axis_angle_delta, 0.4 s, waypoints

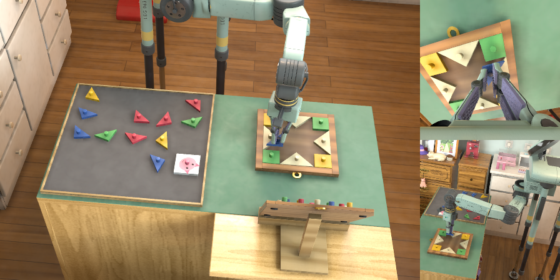R 666 345 805, 0 0 -100, -26 -97 0, 10. Base. Camera 1782 208 2022, -66 -4 -75, -9 100 3

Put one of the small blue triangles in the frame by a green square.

position: 0.1 -0.2 -2.1; rotation: -0.02 0.00 -1.00 0.7; gripper: 0.0
base: 0.0 0.0 0.0
